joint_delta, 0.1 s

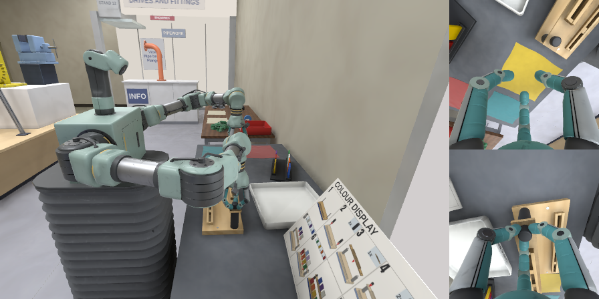R joints 92 28 -94 103 -122 105 80, 485 -99 124, 1 0 -100, -79 62 0, 16, tips 0 -14 145, 15 9 145, -14 8 144. L joints 102 50 -90 92 -124 122 -119, 520 312 225, 0 0 -100, -50 -87 0, 41, tips 0 29 146, 25 -14 147, -25 -14 146. Torso joints 341. Base. Camera 406 -779 617, 5 93 -37, 100 -5 1

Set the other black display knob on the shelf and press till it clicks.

R488500495499494492502485t500522487i471483479m528484480 L500498499497500500498501t500499500i500500500m500500500 B500500500
